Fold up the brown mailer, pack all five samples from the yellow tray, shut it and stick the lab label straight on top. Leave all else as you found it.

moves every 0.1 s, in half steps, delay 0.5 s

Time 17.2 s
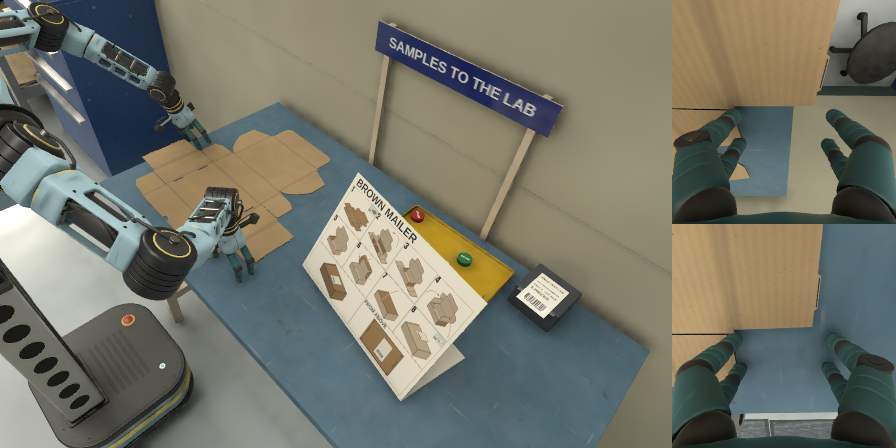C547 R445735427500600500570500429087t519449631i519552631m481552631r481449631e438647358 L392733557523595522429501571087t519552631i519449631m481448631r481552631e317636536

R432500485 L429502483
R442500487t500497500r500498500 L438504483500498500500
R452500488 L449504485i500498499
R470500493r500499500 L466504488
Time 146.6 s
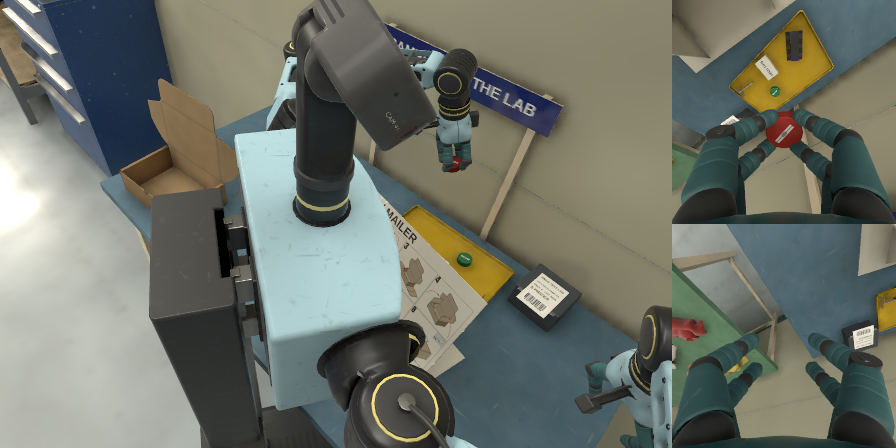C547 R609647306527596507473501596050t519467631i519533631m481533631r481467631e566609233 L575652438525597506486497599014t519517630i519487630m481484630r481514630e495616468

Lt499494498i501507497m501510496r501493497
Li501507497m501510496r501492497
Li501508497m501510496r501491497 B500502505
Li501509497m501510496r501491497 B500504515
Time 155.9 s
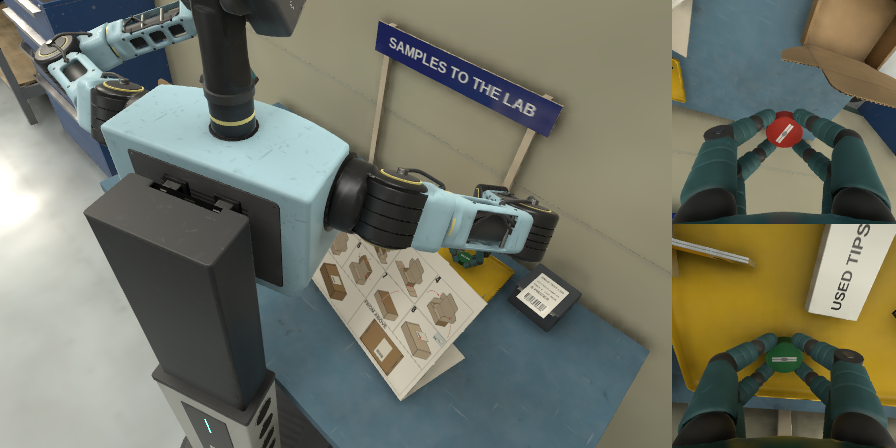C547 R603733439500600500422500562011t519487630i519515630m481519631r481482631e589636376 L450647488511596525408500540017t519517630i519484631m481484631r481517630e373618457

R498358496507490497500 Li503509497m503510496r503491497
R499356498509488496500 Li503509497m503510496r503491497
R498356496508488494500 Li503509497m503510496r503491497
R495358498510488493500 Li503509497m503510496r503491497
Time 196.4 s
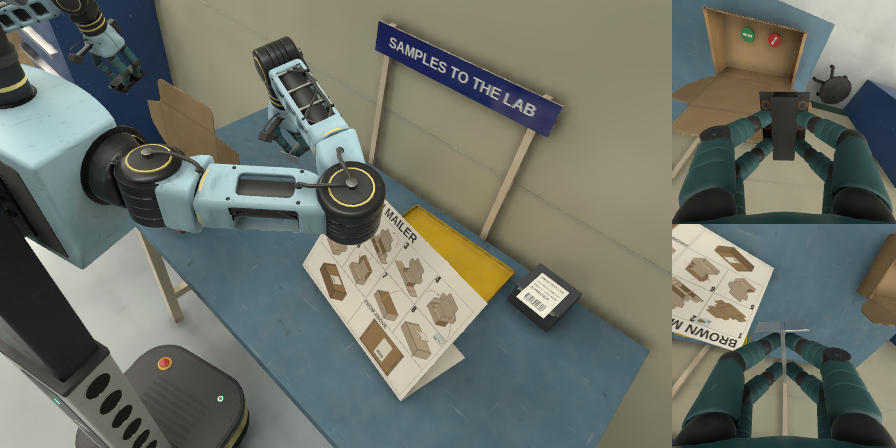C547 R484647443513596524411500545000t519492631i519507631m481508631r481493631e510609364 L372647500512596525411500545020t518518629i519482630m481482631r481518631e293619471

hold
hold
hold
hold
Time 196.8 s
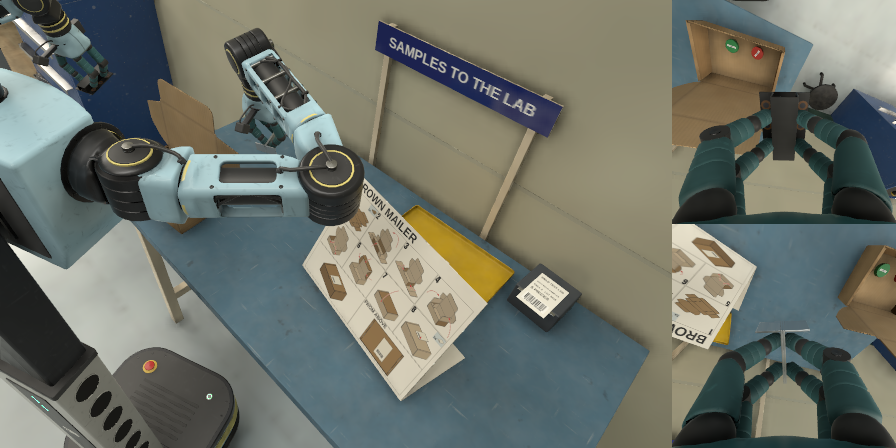C547 R475647448511596525408500539000t519492631i519507631m481508631r481493631e507609369 L360647497511596525408500539020t518518629i519482630m481482631r481518631e285619466

hold
Lt500486495m500529485
hold
hold
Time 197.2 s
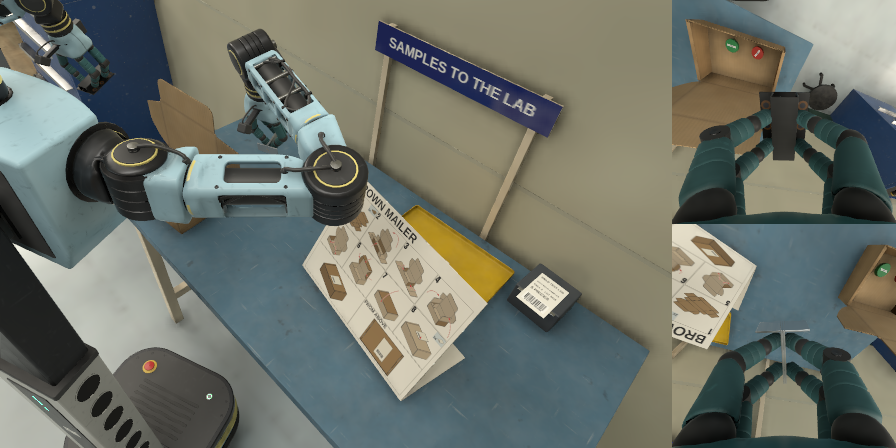C547 R476647447511596525408500539000t519492631i519507631m481508631r481493631e507609368 L361647497510596525408500539020t518518629i519482630m481482631r481518631e285619466

hold
L498498496
L503504497
L525536498496506502500
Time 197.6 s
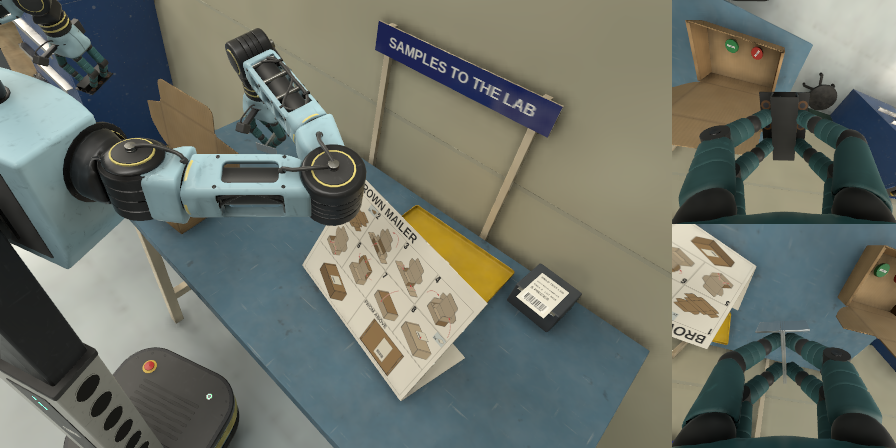C547 R476647448511596525408500540000t519492631i519507631m481508631r481493631e507609368 L361647497510596525408500539020t518518630i519482630m481482631r481518631e285619466

L551574498492514506500
L571602498488518507500
L580612499488520507500
L579616497488520507500
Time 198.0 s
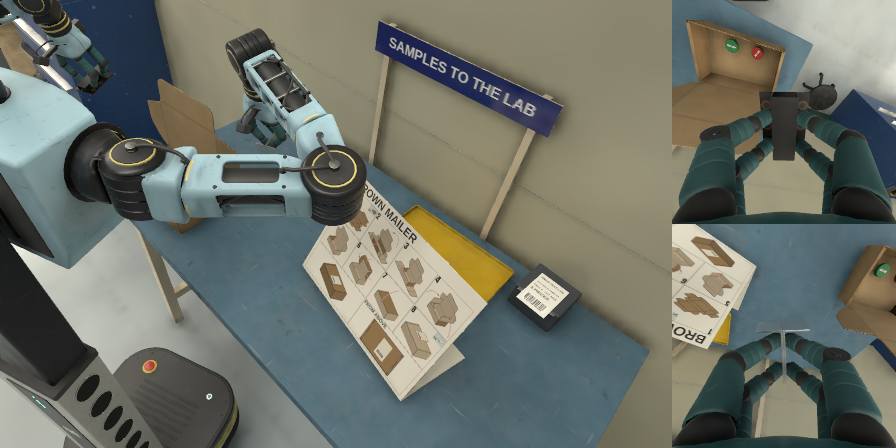C547 R476647447511596525408500539000t519492631i519507631m481508631r481493631e507609368 L361647497510596525408500539020t518518630i519482630m481482631r481518631e285619466

L575616499488522507500
L567620500487522505500
L558624504489520505500
L545630509491516504500
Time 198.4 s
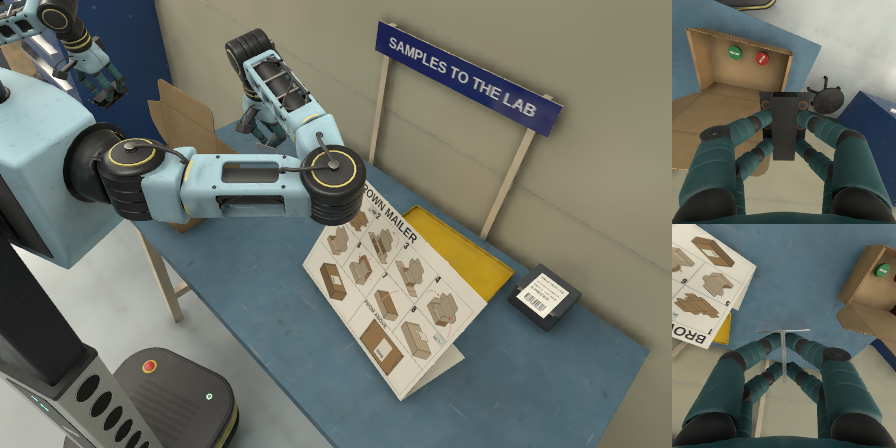C547 R476647448511596525408500540000t519492631i519507631m481508631r481493631e507609368 L371662498509598518412499547020t518518630i519482630m481482631r481518631e294626471

Rt500510495r500514493 L535634516493514503500
L526636520
L519634518500504500500
L509626511
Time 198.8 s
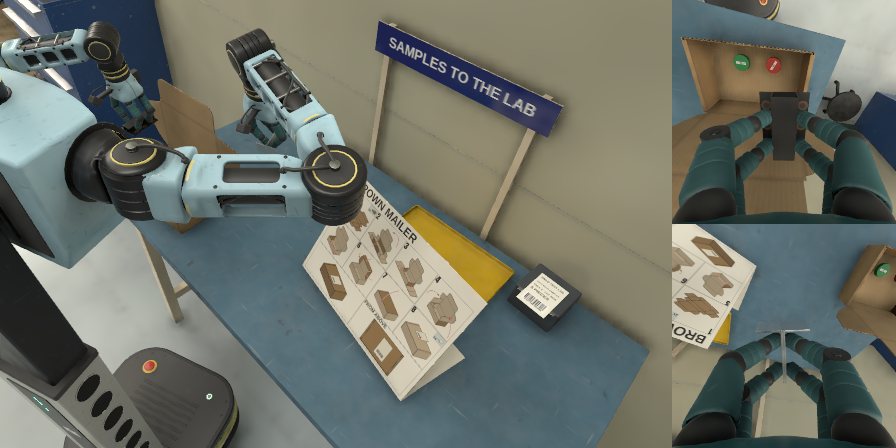C547 R476647447511596525408500540000t519492631i519507631m481508631r481493631e507609368 L383682498506599510418500558020t518518630i519482630m481482631r481518631e306636474

L502614506e527532486
L498606501
L497600499
L497576497
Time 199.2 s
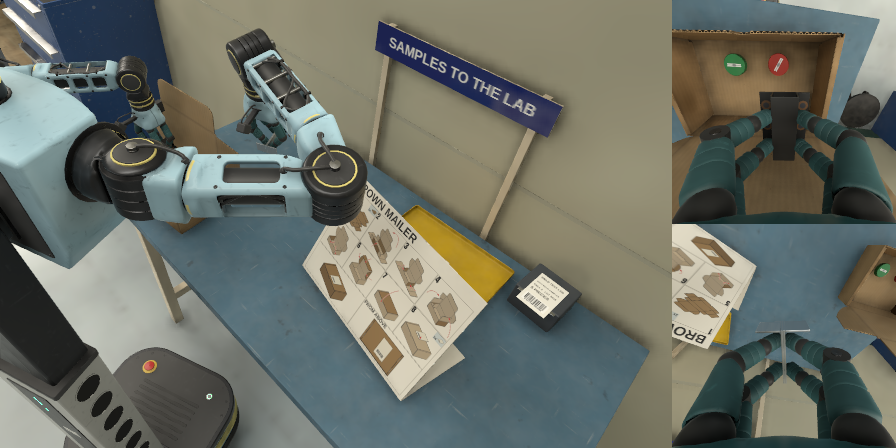C547 R476647447511596525408500540000t519492631i519507631m481508631r481493631e507609368 L389705501505600505422500562020t518518630i519482630m481482631r481518631e314644473

L497548497
L499526498
L497518499t500489497i500518493m500523490r500478491
L497512499t500496499i500506498m500508497r500492497
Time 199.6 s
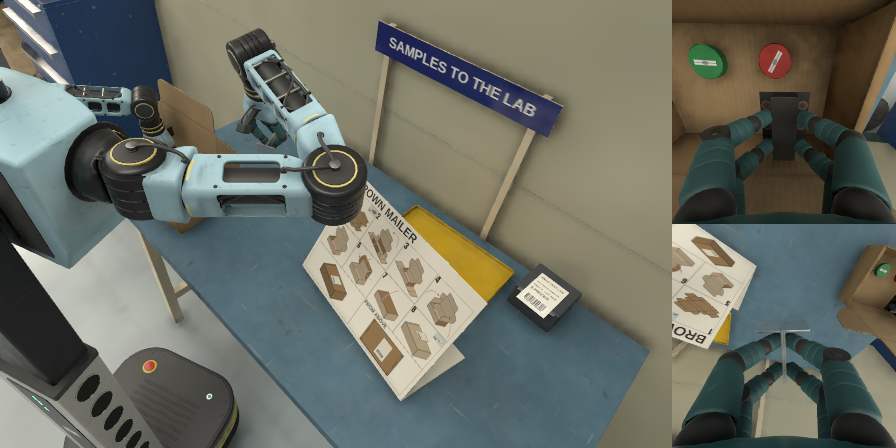C547 R476647447511596525408500540000t519492631i519507631m481508631r481493631e507609368 L389725502504600506422500562020t518518630i519482630m481482631r481518631e319649470

Lt500501500i500499500m500499500r500501500
Lt500503500i500497500m500497500r500503500
Li500497500m500497500r500503500
hold
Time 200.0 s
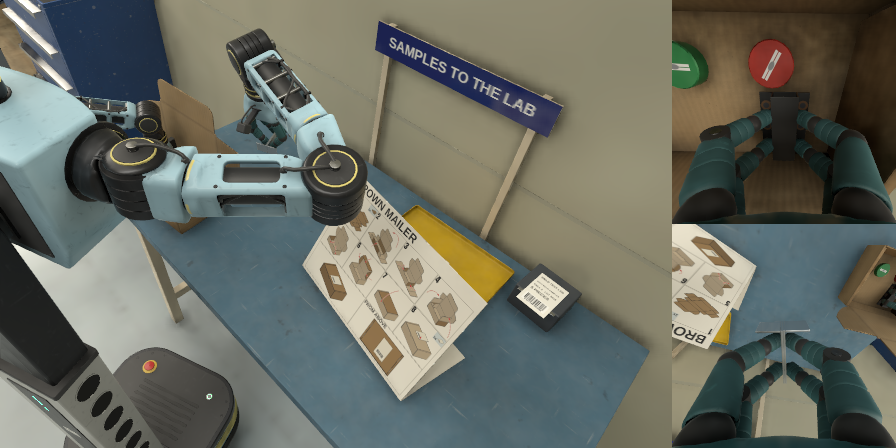C547 R476647447511596525408500539000t519492631i519507631m481508631r481493631e507609368 L389732502505600506422500562020t518518630i519482630m481482631r481518631e320652469

Lm500497500r500503500
Lt500502501i500498501m500497500
Li500498501r500502500
Lt500502501i500498501
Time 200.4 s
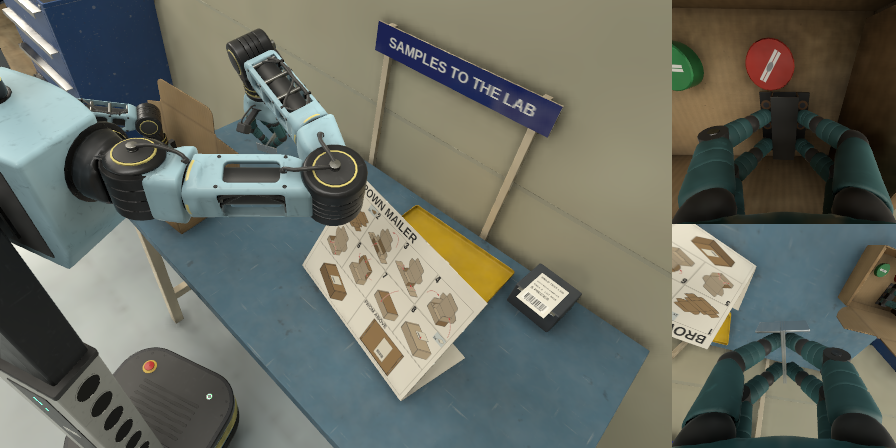C547 R476647447511596525408500540000t519492631i519507631m481508631r481493631e507609368 L389733502505600506422500562026t518521630i519479630m481479631r481521631e321652469

Lr500501500
Lt500501500i500499500
Li500499500
hold
R492502501 L499492498
R459518515498504501500 L499458498
R421538533494508502500 L499418498
R392552548493512505500 L497388499
R382558554493514505500 L497378499t500499500i500501500m500501500r500499500
R379558553493514505500 L492372492t500496499i500506499m500507499r500493499
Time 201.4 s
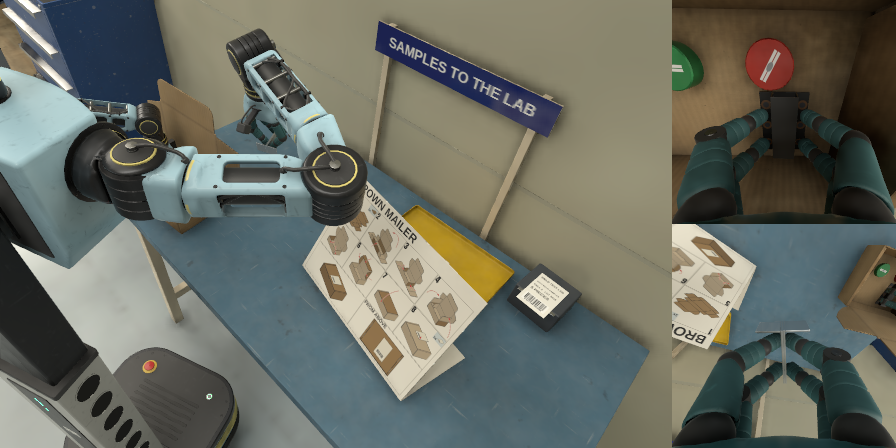C547 R476647447511596525408500540000t519492631i519507631m481508631r481493631e507609368 L389732502505600506422500562033t518524631i519476631m481476631r481525631e320652469

R378560551493512505500e446524629 L487366484t501500500i500501500m500501500r500499500
R378560549493512505500e437524622 L479362476500498500500t501500500e466452517
R380558551495512504500e426526614 L475362476504494498500e462450514
R380558551495514504500e417528607 L465364478507488497500r500501500
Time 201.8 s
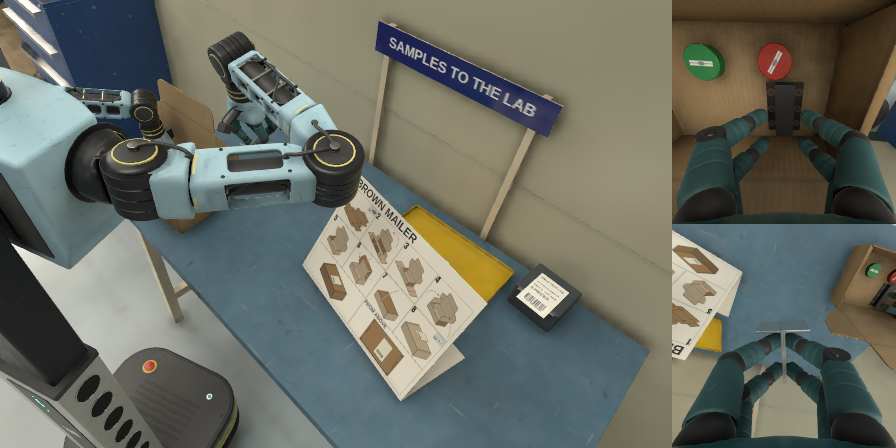C547 R461655455510597521411500545000t519492631i519507631m481508631r481493631e505612385 L389717502505600507422500562033t518524631i519476631m481476631r481525631e316647471

R381558552495514504500 L455368482508484494500
R381562552494514507500 L444372487510480493500
R385564551494512507500 L435376490510480493500
R397578550496512506500 L430378493510480493500
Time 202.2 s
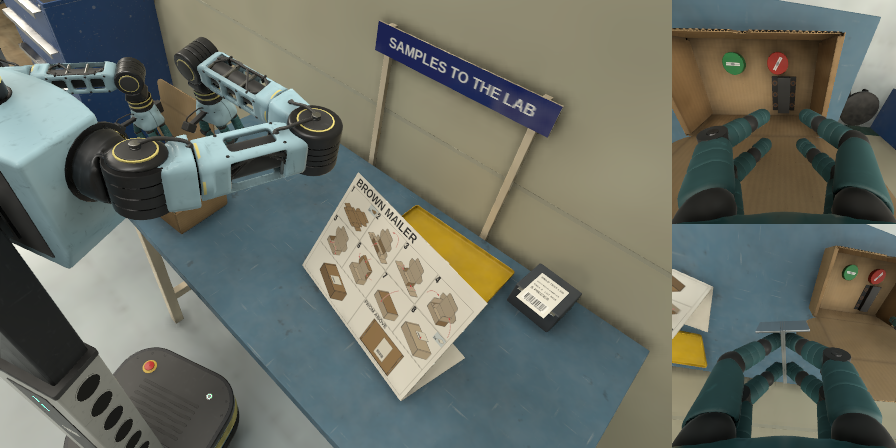C547 R441665464510598515414500552000t519492631i519507631m481508631r481493631e495616407 L387694499506599508421500561030t519523631i519477631m481477631r481523631e309639474

R414592547498510505500 L425380493510480493500
R445612540 L423382493512480493500
R475624532 L428388494510480493500
R500634526e461552499 L452420494507486497500
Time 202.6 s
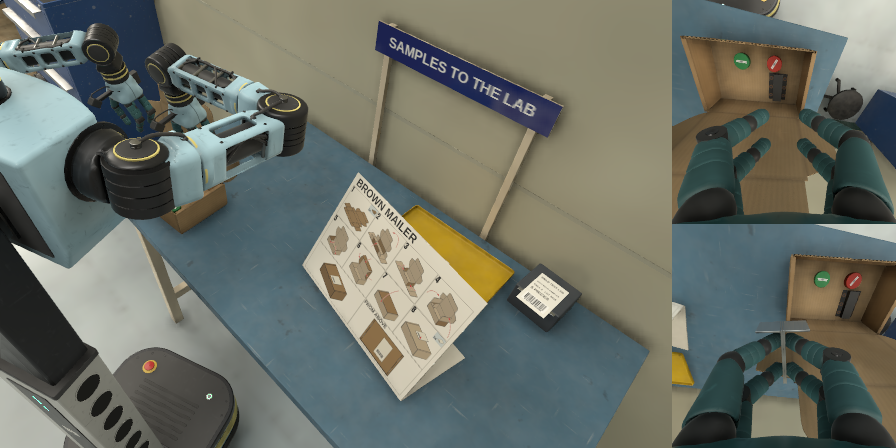C547 R421676473508599510419501559000t519492631i519507631m481508631r481493631e479622423 L378672497509598515415499553030t519523631i519477631m481477631r481523631e299631473

R514636522503500501500e465550495 L476456495
R515628515
R511618506 L501498497500500500500
R504608500 L501500497
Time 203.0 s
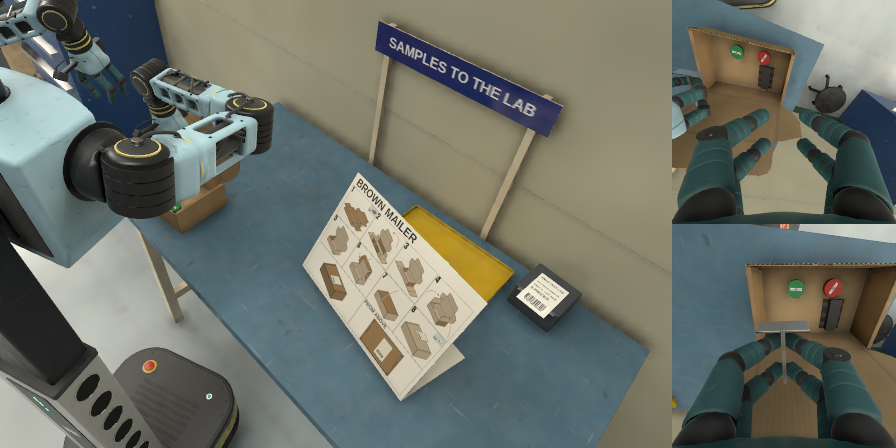C547 R409694481507599507422501562000t519492631i519507631m481508631r481493631e465630428 L365652497511597524410500543030t519523631i519477631m481477631r481523631e288622468

R503600497
R503574497
R503548497
R505528496
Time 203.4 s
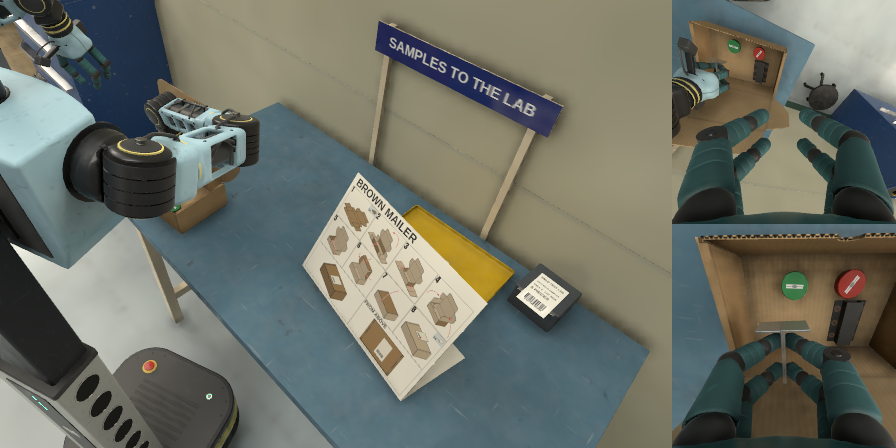C547 R411716484507599507422501563000t519492631i519507631m481508631r481493631e458639428 L362647497511596525408500540030t519523631i519477631m481477631r481523631e286620467

R503518497t500508497i500487494m500489495r500511495
R503512497t500503499i500496498m500496498r500504498 L501498497
Rt500499500i500501500m500501500r500499500
Rt500497500i500503500m500503500r500497500
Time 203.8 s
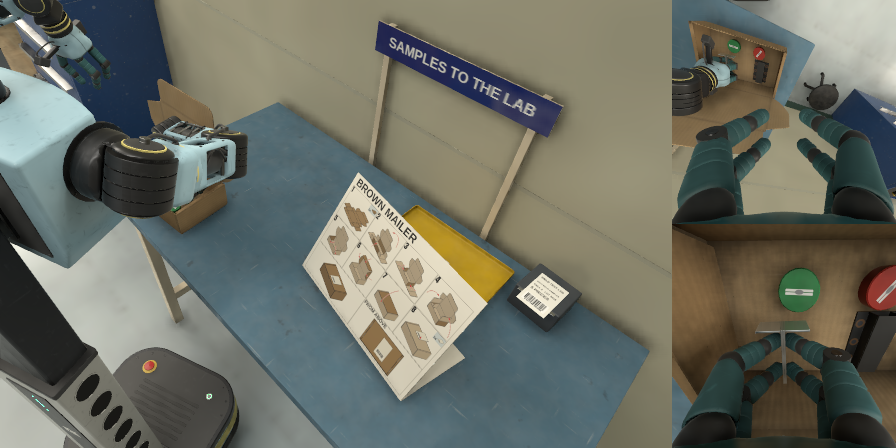C547 R411730484507599508422501563000t519492631i519507631m481508631r481493631e453645426 L362647497511596525408500540030t519523631i519477631m481477631r481523631e286620467

R501498497t500495500i500504500m500505500r500495500
Rt500494500i500507500m500506500r500494500
Rt500496500i500505500m500504500
hold
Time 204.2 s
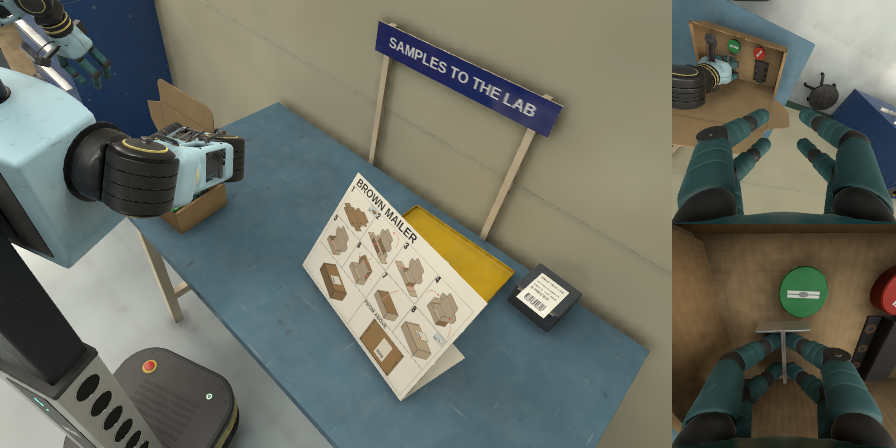C547 R411733484507599508422500562001t519491631i519508632m481509631r481492631e452647425 L362647497511596525408500540030t519523631i519477631m481477631r481523631e286620467

Rr500499500
hold
hold
hold
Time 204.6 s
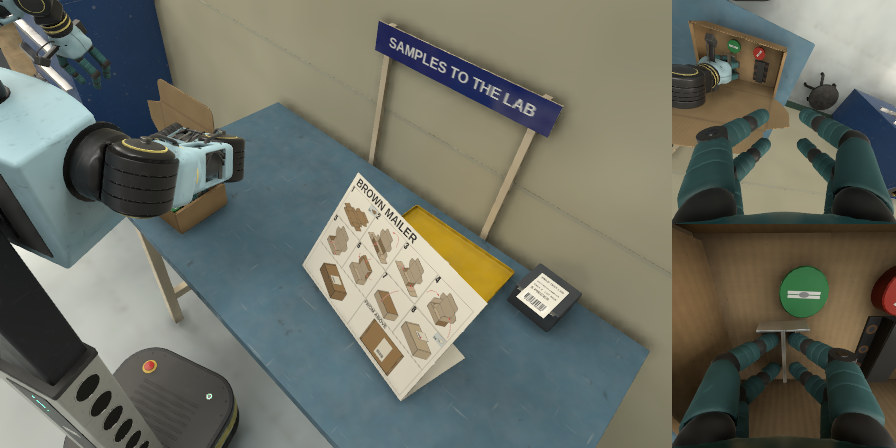C547 R411733484507599508422500562013t519485631i519514632m481515631r481486631e452647425 L362647497511596525408500540030t519523631i519477631m481477631r481523631e286620467

hold
R502498495 L503498497
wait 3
L500498496
hold
R501492497
R501458497
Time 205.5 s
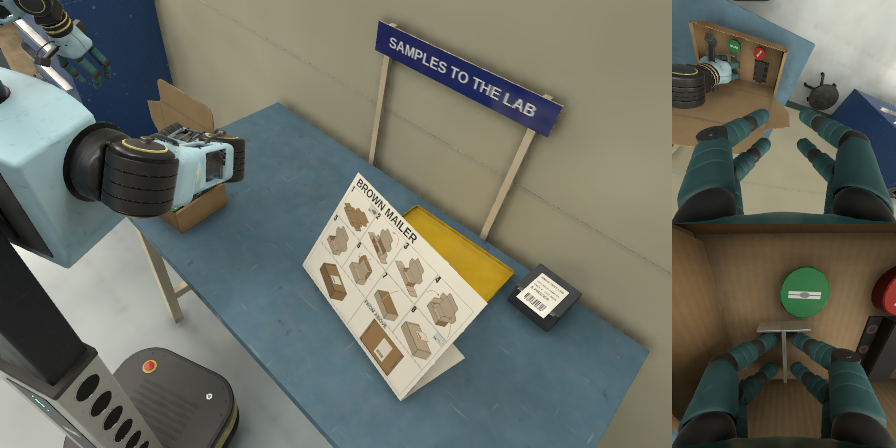C547 R411733484507599508422500563014t519485631i519515632m481515631r481485631e452647425 L362647497511596525408500540030t519523631i519477631m481477631r481523631e286620467

R503418497e537464510
R503388497e544448516
R502376495t500494500i500505500m500506500r500494500
R496374491t500483500i500517500m500517500r500482500
R491372484t500475500i500525500m500525500r500475500
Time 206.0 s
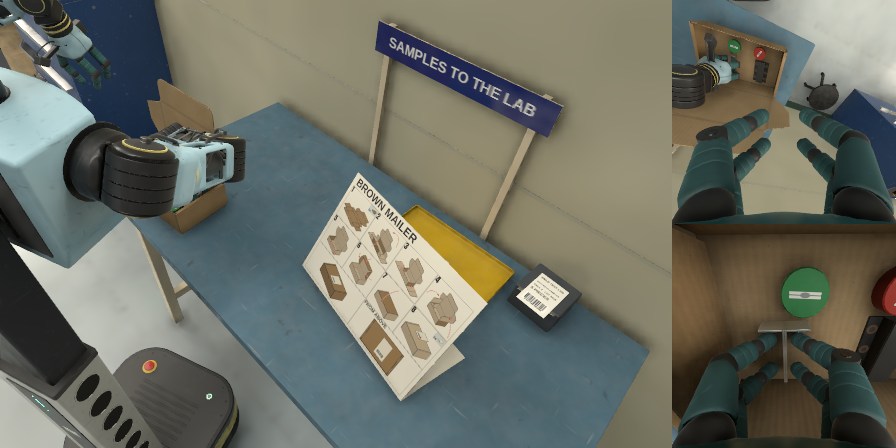C547 R411731484507599508422500562014t519485631i519515632m481515631r481485631e453646425 L362647497511596525408500540030t519523631i519477631m481477631r481523631e286620467

R489372479
R495372472
R514378466499502498500e540444498
R537386458500504500500
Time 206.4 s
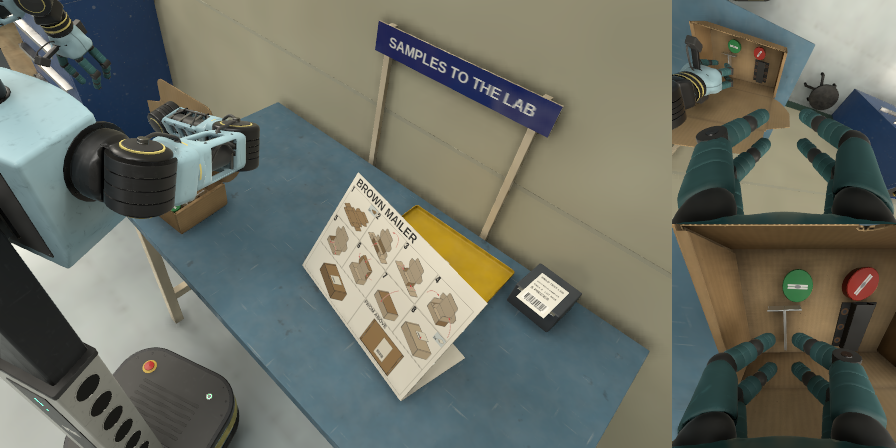C547 R411712483507599509422499562026t519478632i519520632m481521631r481479631e461637427 L362647497511596525408500540030t519523631i519477631m481477631r481523631e286620467

R565402453502508499500
R585418449504510498500r500499500
R599432445506512498500
R605440445505512496500
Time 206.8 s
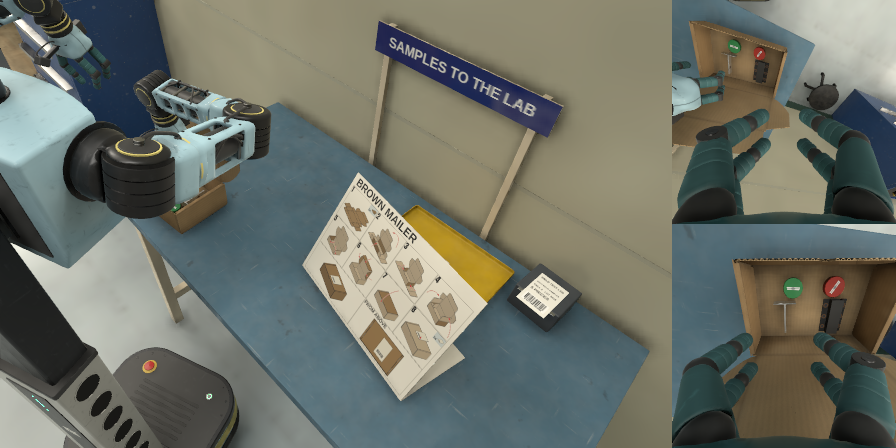C547 R410690480507599509422499562065t519459631i519540632m481540631r481460631e467629428 L362647497511596525408500540030t519523631i519477631m481477631r481523631e286620467

R607444444505512496500
R607444446505512496500
R607444446506512498500
R607444446506512498500e567466402
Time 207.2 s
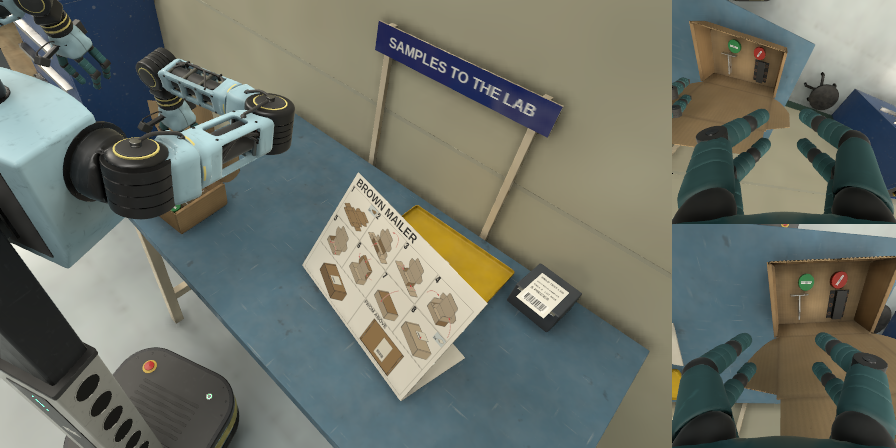C547 R422675472507599512425497566066t519459631i519541632m481541631r481459631e481622421 L362647497511596525408500540030t519523631i519477631m481477631r481523631e286620467

R607444446507512497500e556468401
R607446446505512496500e551470394
R607444446505512496500
R607444446505512496500
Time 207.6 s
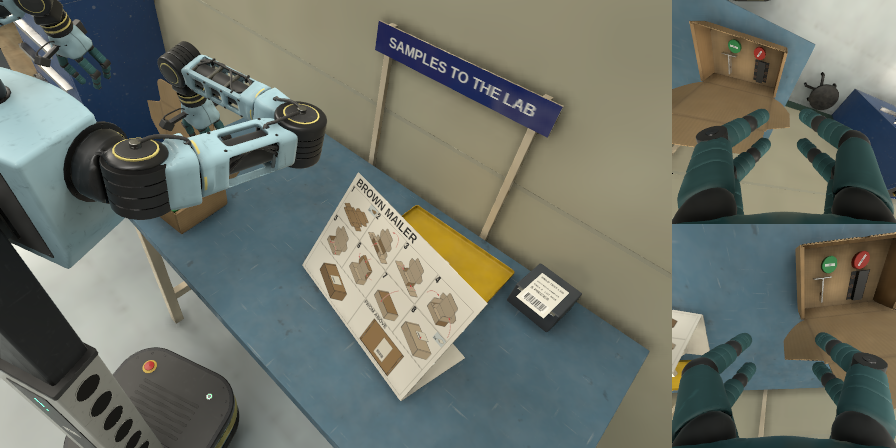C547 R440666463510598516430496571066t519459631i519541632m481541631r481459631e495618407 L362647497511596525408500540030t519523631i519477631m481477631r481523631e286620467

R607444446506512498500
R602448448506512498500
R572462461504510498500
hold
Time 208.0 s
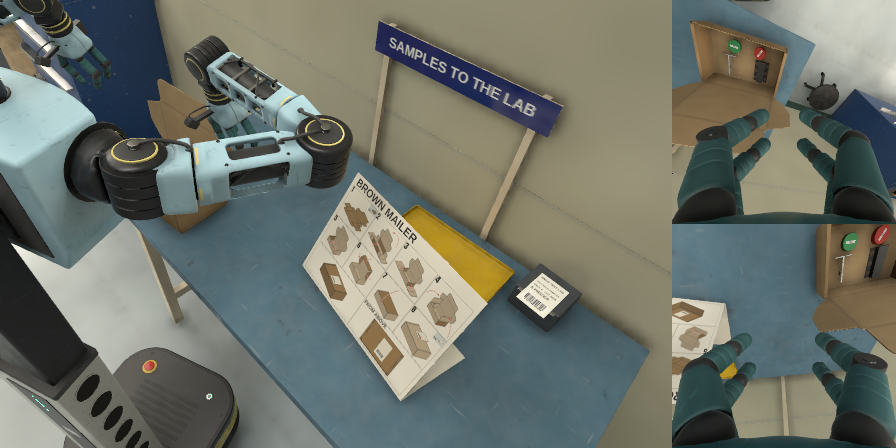C547 R458656454512597519434493575066t519459631i519541632m481541631r481459631e504613389 L362647496511596525408500540030t519523631i519477631m481477631r481523631e286619467

R510494493501502497500
hold
hold
hold
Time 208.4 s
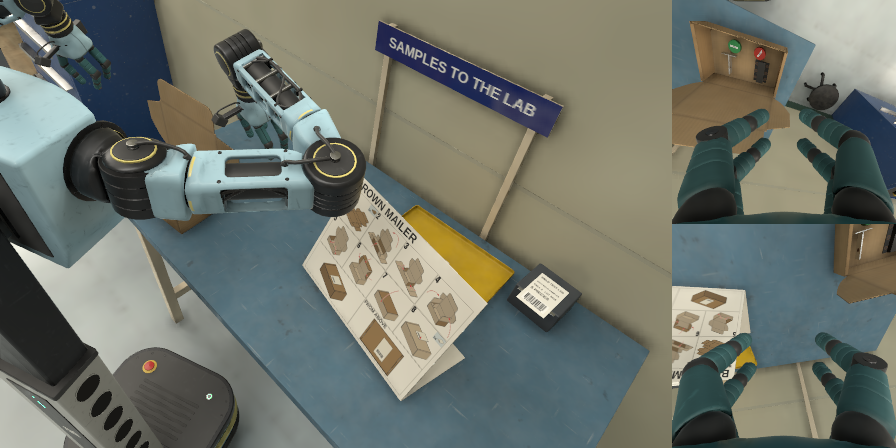C547 R475648446514597522439491579066t519459631i519541632m481541631r481459631e507610370 L362647496511596525408500540030t519523631i519477631m481477631r481523631e286619467

R500498496 B502494502
B506484505
B511471509
B515461513
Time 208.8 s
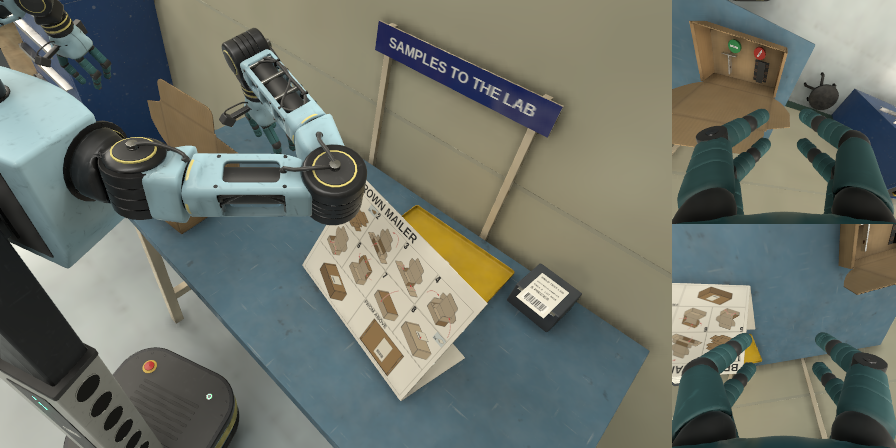C547 R477647446515596522440491579066t519459631i519541632m481541631r481459631e507610369 L362647497511596525408500540030t519523631i519477631m481477631r481523631e286619467

B518451516
B521444518
B523439519
B524437520
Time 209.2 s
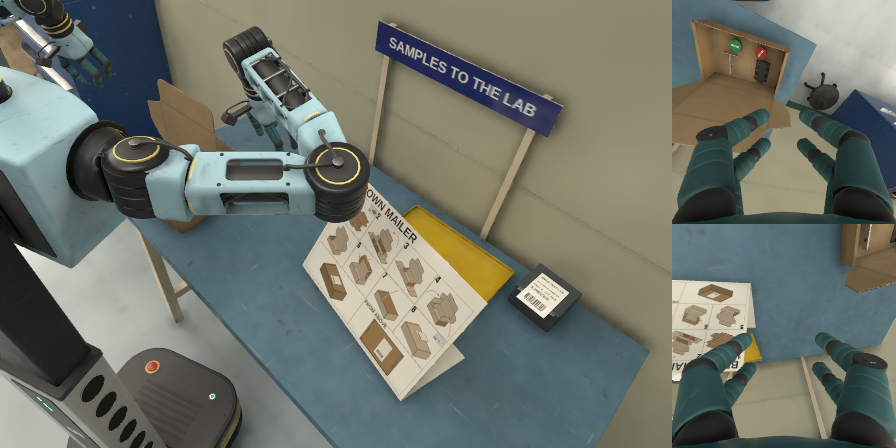C547 R480646446516596522439492579066t519459631i519541632m481541631r481459631e513610370 L365647496511596525408501539030t519523631i519477631m481477631r481523631e291620465

B524437520
B524439520
B522443518
B519450516
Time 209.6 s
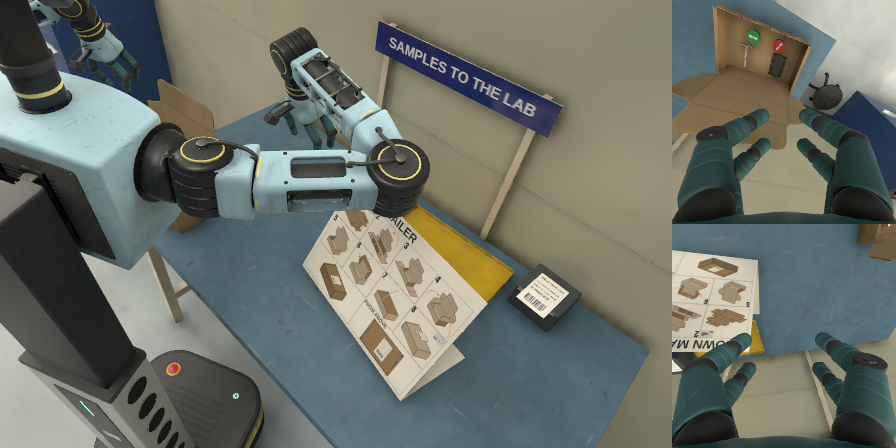C547 R502647451514596523435491576066t519459631i519541632m481541631r481459631e537610376 L385647494509596526406500534030t519523631i519477631m481477631r481523631e310620460

B515459513
B511470510
B507482506
hold
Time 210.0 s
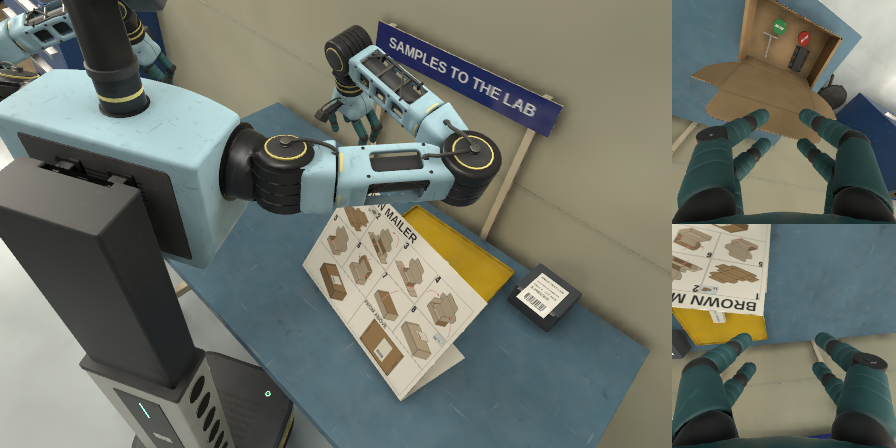C547 R525647457513596524431491572066t519459631i519541632m481541631r481459631e563610385 L405647494508596526404500529030t519523631i519477631m481477631r481523631e332619455

hold
hold
hold
hold
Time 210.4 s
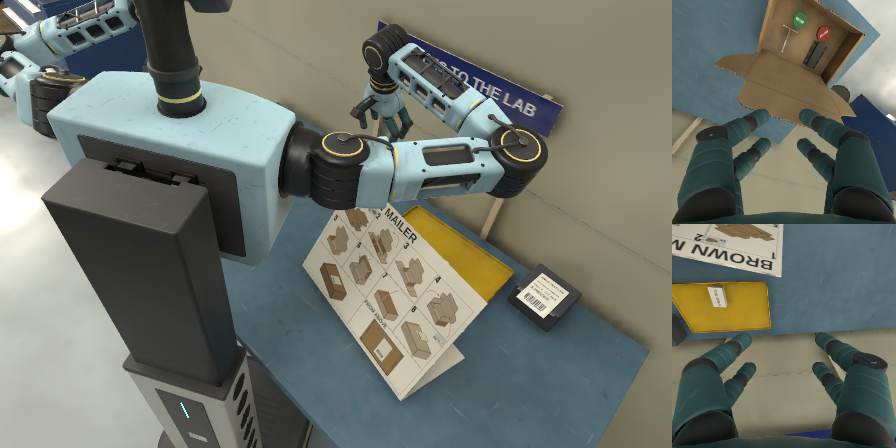C547 R537647461512596524429491570066t519459631i519541632m481541631r481459631e577610390 L416647494507596527403500526030t519523631i519477631m481477631r481523631e344619453

hold
hold
hold
hold
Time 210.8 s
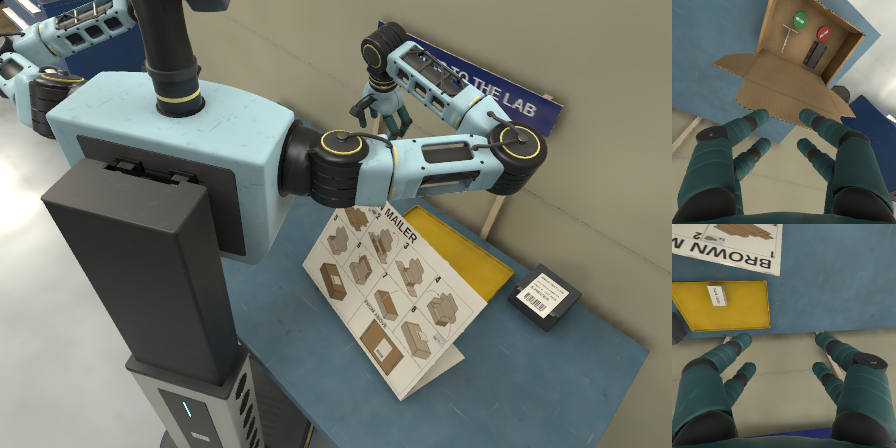C547 R535647461512596524429492570066t519459631i519541632m481541631r481459631e577610390 L415647494507596527403500526030t519523631i519477631m481477631r481523631e344619453

R531524476498502500500
R567550454496502501500
R595572436494504501500
R602576431492502502500
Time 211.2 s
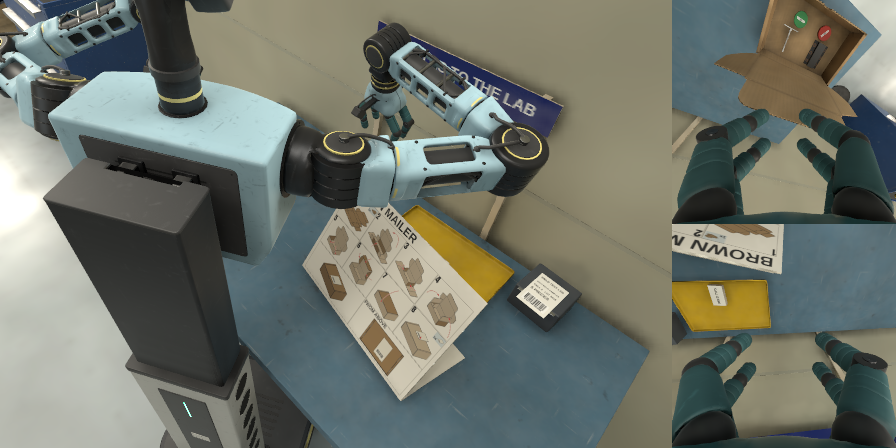C547 R536647461512596524429491570066t519459631i519541632m481541631r481459631e577610390 L416647494507596527403500526030t519523631i519477631m481477631r481523631e344619454

R602576431492504502500
R599576433492504502500
R599576433492504502500
R597578436492504502500
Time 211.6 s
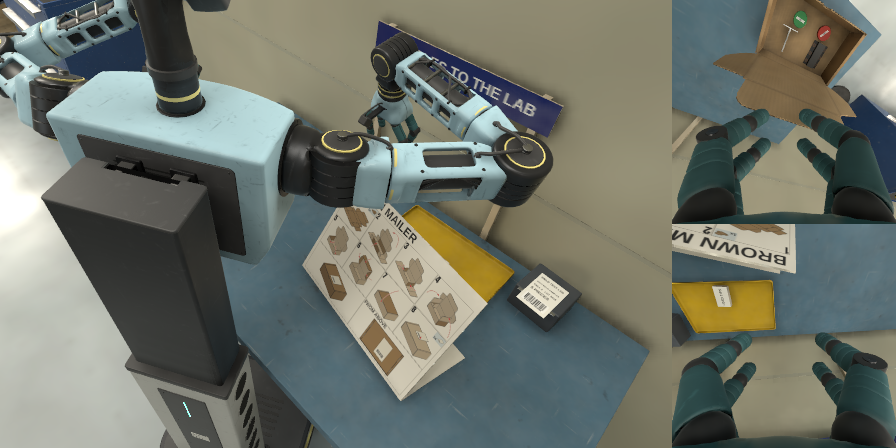C547 R545654455512597522429492570066t519459631i519541632m481541631r481459631e578610378 L415647494507596526403500526030t519523631i519477631m481477631r481523631e344619453

R593584437492504502500
R585594443494504500500
R567610454494504500500
R547622467494502500500
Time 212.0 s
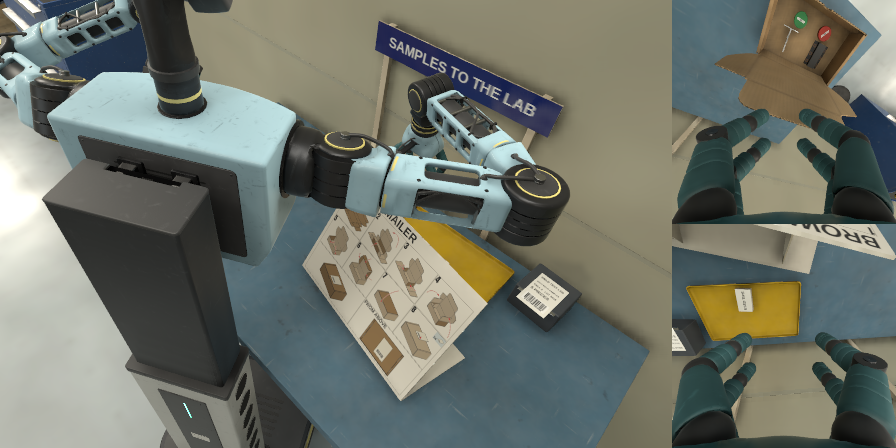C547 R562667444510598518431494572066t519459631i519541632m481541631r481459631e576608360 L415647494507596527403500526030t519523631i519477631m481477631r481523631e344619453

R526632481492502502500
R510638491492502502500
R500640498492504502500
R496634499494504500500
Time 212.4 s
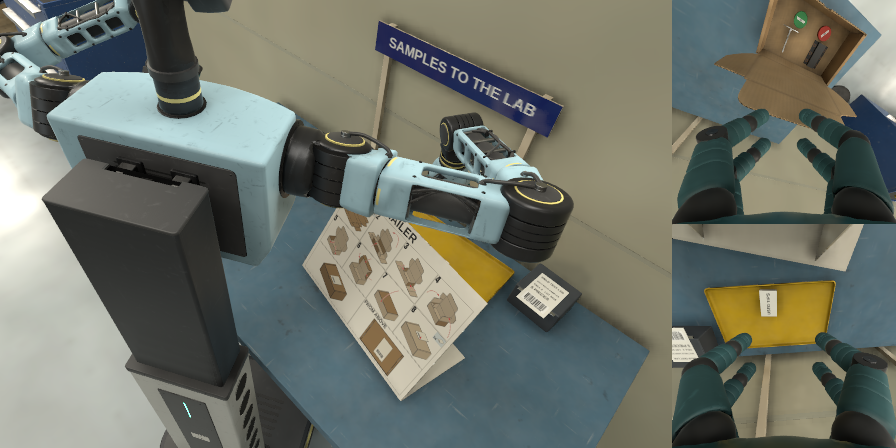C547 R577683434509599514432496574066t519459631i519541632m481541631r481459631e573606354 L415647494507596527403500526030t519523631i519477631m481477631r481523631e344619454

R496594499
R494548500
hold
R496500499
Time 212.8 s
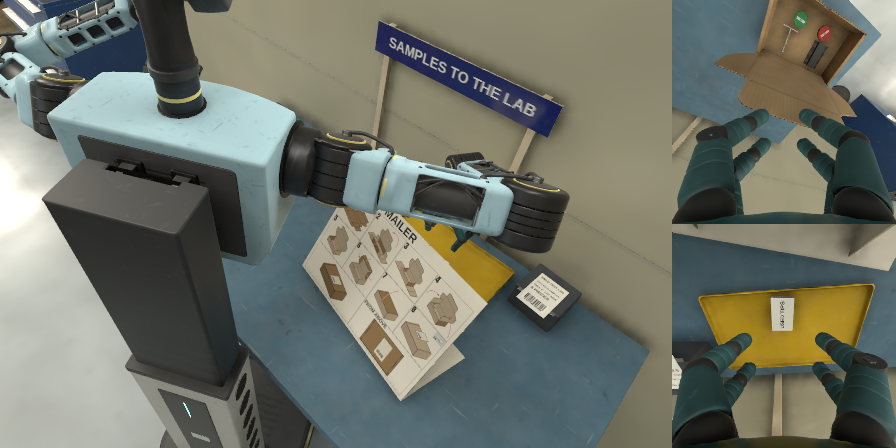C547 R581707432508599509434499575066t519459631i519541632m481541631r481459631e576611362 L416647494507596527403500526030t519523631i519477631m481477631r481523631e344619454

hold
hold
hold
R496500501
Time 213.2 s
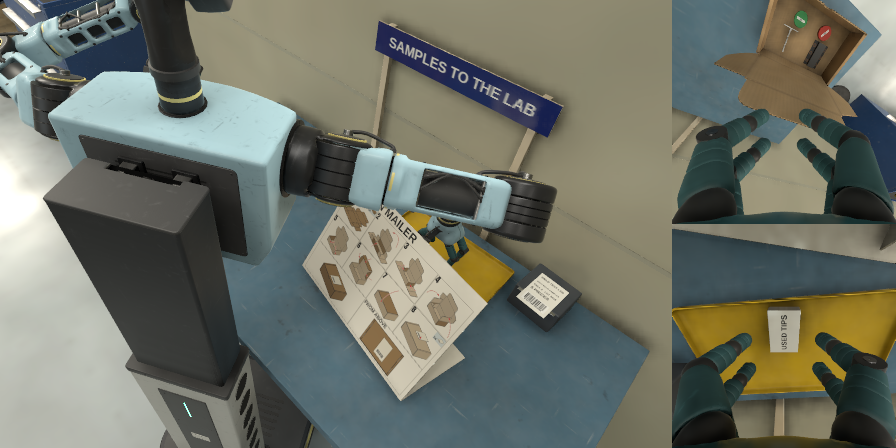C547 R581719432508599507434500576066t519459631i519541632m481541631r481459631e577616368 L416647494507596527403500526030t519523631i519477631m481477631r481523631e344619454

hold
R496498501
hold
R498498500
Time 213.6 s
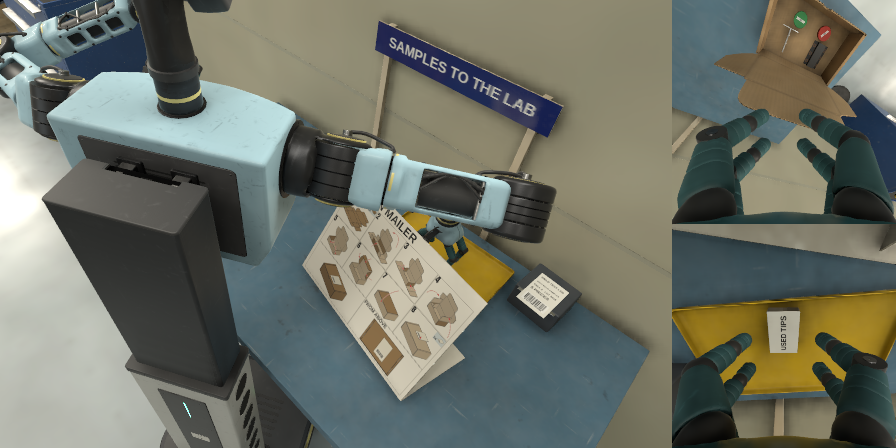C547 R580719432508599507434500575066t519459631i519541632m481541631r481459631e577616368 L415647494507596527403500526030t519523631i519477631m481477631r481523631e344619454

hold
hold
R498520499
R497542497
R497558497
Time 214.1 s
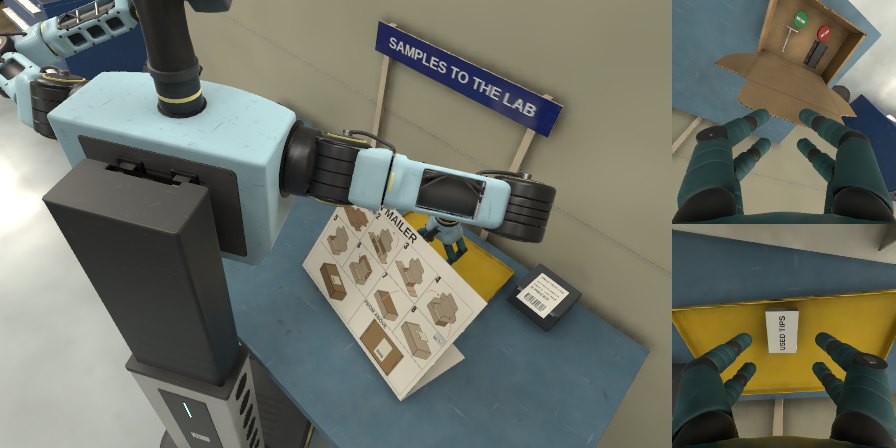C547 R580719432508599507434500575066t519459631i519541632m481541631r481459631e577616368 L415647494507596527403500526030t519523631i519477631m481477631r481523631e344619454

R499560496m500499500r500501500
R500552498t500504500i500494500m500493500r500506500e500520531
R498540499t500503500i500498500m500498500r500502500
R498522499t500504500i500494500m500493500r500506500
Rt500500499i500501500m500501500r500499500
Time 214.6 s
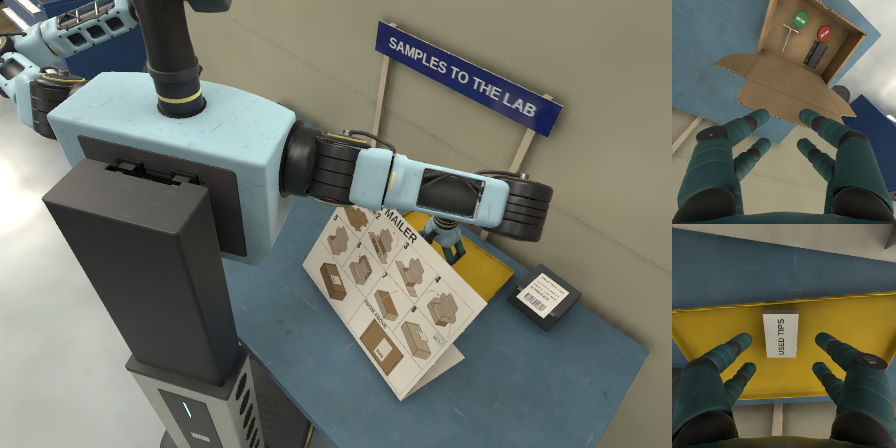C547 R580724432508599507434500576066t519459631i519541632m481541631r481459631e577619371 L415647494507596527403500526030t519523631i519477631m481477631r481523631e344619454

Rt500499500
Rt500505500i500495499m500495500r500505500
Rt500505500i500495499m500495500r500505500
Rt500505500m500495500r500505500
